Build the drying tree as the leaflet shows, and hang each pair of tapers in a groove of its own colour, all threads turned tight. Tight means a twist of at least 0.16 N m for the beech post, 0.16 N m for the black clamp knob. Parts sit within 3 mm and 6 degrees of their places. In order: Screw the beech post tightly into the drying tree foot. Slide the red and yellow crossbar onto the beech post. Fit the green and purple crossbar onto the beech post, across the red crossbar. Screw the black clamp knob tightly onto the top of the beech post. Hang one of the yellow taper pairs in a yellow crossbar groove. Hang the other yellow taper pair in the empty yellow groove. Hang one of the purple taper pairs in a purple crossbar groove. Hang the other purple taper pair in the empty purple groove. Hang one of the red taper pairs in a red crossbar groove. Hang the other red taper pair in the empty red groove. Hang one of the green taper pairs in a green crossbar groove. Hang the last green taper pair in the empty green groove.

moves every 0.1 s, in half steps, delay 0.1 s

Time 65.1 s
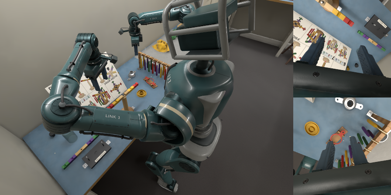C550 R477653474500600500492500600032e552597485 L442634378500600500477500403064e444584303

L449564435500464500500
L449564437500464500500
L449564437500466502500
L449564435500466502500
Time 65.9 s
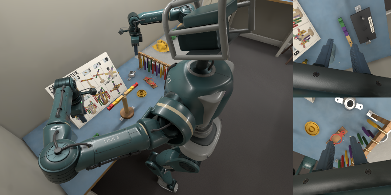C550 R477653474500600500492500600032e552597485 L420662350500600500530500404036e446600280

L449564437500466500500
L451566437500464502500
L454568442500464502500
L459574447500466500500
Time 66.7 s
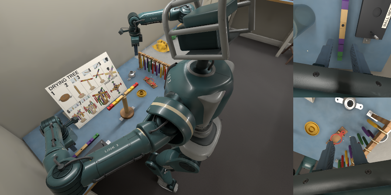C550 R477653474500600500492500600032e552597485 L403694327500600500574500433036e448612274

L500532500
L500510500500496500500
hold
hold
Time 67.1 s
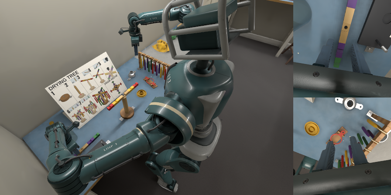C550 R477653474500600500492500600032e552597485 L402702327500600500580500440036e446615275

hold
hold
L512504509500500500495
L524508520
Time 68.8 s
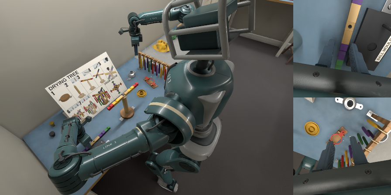C550 R477653474500600500492500600032e552597485 L414707337500600500581500441031e445616278

L506508508
hold
L502500500
hold
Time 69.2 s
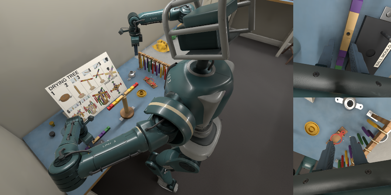C550 R477653474500600500492500600032e552597485 L416708339500600500581500441031e444617280

hold
L500506500
L500514500
L500518500
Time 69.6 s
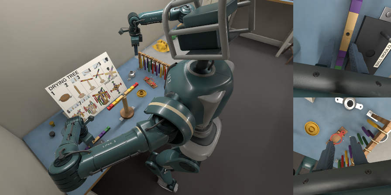C550 R477653474500600500492500600032e552597485 L416709339500600500581500441031e444617280

L500518500
L500512500
hold
hold
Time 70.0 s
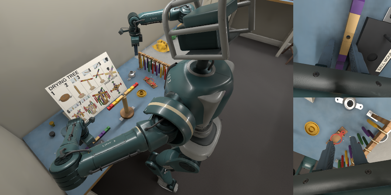C550 R477653474500600500492500600032e552597485 L416712339500600500581500441031e443618281

L500500500500500500469
hold
hold
hold
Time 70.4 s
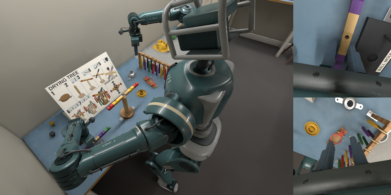C550 R477653474500600500492500600032e552597485 L416712339500600500581500441018e443618281

hold
hold
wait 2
L500474500
L500444500
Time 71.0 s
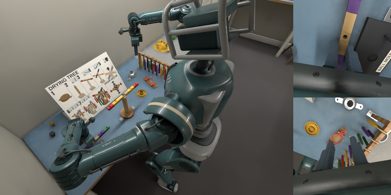C550 R477653474500600500492500600032e552597485 L416712339500600500581500441015e443618281

L502416500e513468478
L502398500e516462475
L502396500498504500500
L503402503498508500500
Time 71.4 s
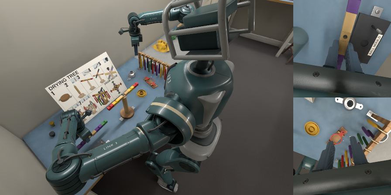C550 R477653474500600500492500600032e552597485 L416693339499600500580501441015e446612276

L505414505500520500500
L505426505500532498500
L508432510500538498500
L511436515500538500500
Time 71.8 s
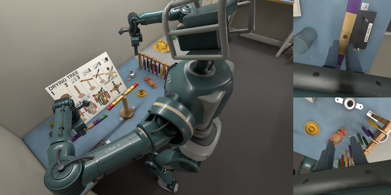C550 R477653474500600500492500600032e552597485 L417675340500600500569500427015e448608273

L517446524500538500500e498476510
L521456532500538500500
L527470541498538500500
L534480549500538500500
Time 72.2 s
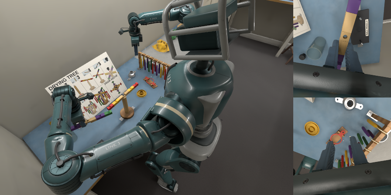C550 R477653474500600500492500600032e552597485 L421664346500600500545500411015e448604275

L539488554500538500500
L542492559500538500500
L541494561500538500500e483478549
L541492561500538498500
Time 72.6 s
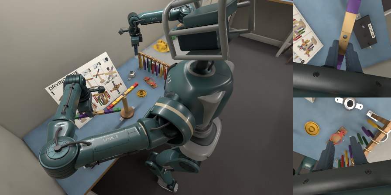C550 R477653474500600500492500600032e552597485 L430661358500600500517500402015e444601283

L542492559500538498500
L542494559500538500500
L542494559500538500500
L542494559500538498500
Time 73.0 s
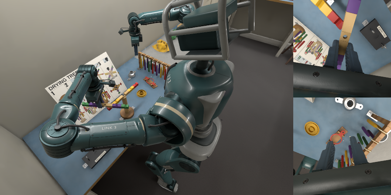C550 R477653474500600500492500600032e552597485 L439660371500600500489500401015e441597295

L542496559500538498500
L541496561500540500500e494488562
L542498559500538500500e498488563
L540498558502536500500e500492562
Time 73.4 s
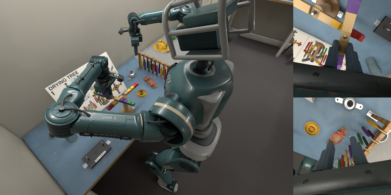C550 R477653474500600500492500600032e552597485 L448659384500600499460499408015e439595309

L537500554502534500500
L533500544500530500500
L520500527500518498500
hold
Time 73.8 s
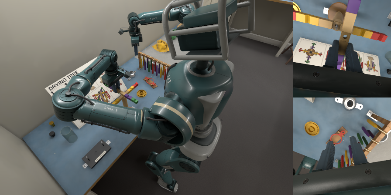C550 R477653474500600500492500600032e552597485 L456659394500600500440500420015e439594321

L500500500500500500500
hold
hold
L503508503
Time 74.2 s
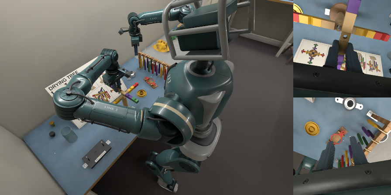C550 R477653474500600500492500600032e552597485 L456659395500600500439500421015e439594323

L506516508
L508520510
L506518510
L503512507502500500500
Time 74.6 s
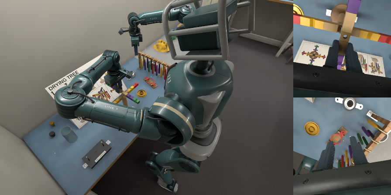C550 R477653474500600500492500600032e552597485 L458662396500600499439500421015e439596325

hold
hold
hold
L502506500
L502512500
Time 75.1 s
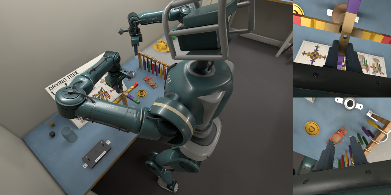C550 R477653474500600500492500600032e552597485 L458663397500600500439500421015e439596325

L500514500
L500514500
L500516500
L500518500
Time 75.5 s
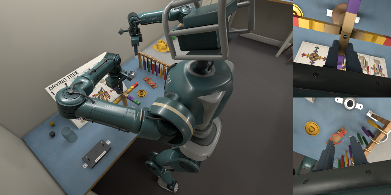C550 R477653474500600500492500600032e552597485 L458666397500600500439500421015e439598326

L500520500
L500518500
L500510500
hold
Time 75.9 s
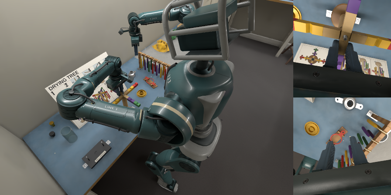C550 R477653474500600500492500600032e552597485 L458670397500600500439500421015e438600326

hold
L500502500500500500517
hold
hold
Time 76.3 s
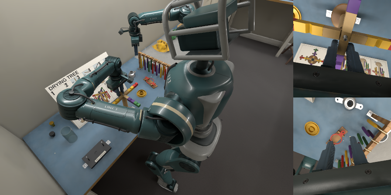C550 R477653474500600500492500600032e552597485 L458670397500600501439501421024e438600326

hold
hold
hold
L498478498
L494458492e505474489
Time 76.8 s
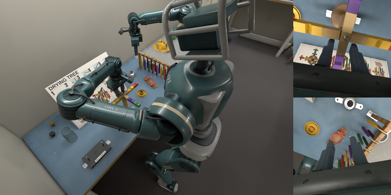C550 R477653474500600500492500600032e552597485 L458670397500600500439500421032e438600326

L467456474
L439470453
L421486441
L418496438
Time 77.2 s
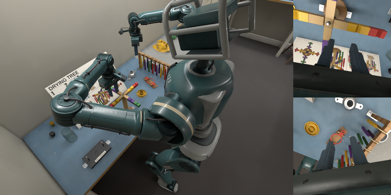C550 R477653474500600500492500600032e552597485 L449662390500600501439501421032e438597318

L418500438e503510435
L418498438e506508440
L416498436e508506446
L418500436
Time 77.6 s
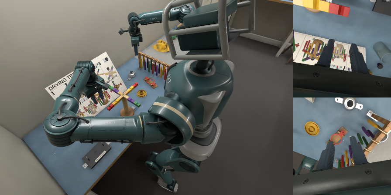C550 R477653474500600500492500600032e552597485 L431661377500600501439501421032e438599304

L418500438
L418498438
L418498438
L418498438
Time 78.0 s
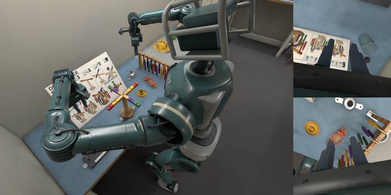C550 R477653474500600500492500600032e552597485 L413661363500600501439501421032e440602294

L418500438e503504486
L416500438e502502492
L418498438e498506500
L418500438500500500500e496506507
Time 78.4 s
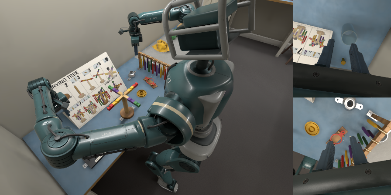C550 R477653474500600500492500600032e552597485 L394661349500600500439500421032e441603291

L418500438e494506515
L423500441e490506524
L437500453
L454498467
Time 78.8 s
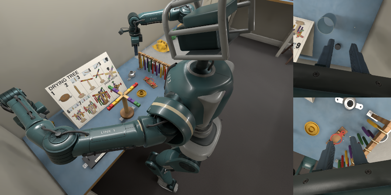C550 R477653474500600500492500600032e552597485 L377661336501600500439501421032e439605294

L475500482
L491500496
L498500500
hold
B500501499
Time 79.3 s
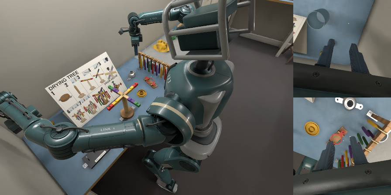C550 R477653474500600500492500600032e552597485 L373661333500600500439500421032e438606297

B500504494
B500511486
B500519476
B501525468
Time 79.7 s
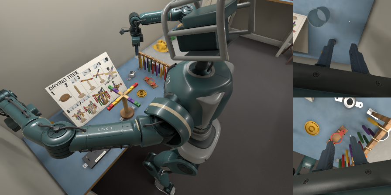C550 R479653473500600500494500600032e554597484 L370661336500600500437500423032e436606298

B501529462
B501532460
B500532460
B500529463
